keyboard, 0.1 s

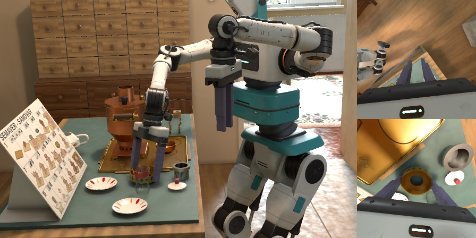R -140 637 1549, -19 96 -18, 70 0 -71, 101. L 107 390 1268, 0 100 0, -49 0 -87, 31. Base. Camera 675, -1 28 96, 100 4 0

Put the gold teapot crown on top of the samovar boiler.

R> a2 r16 w3 e1 x10
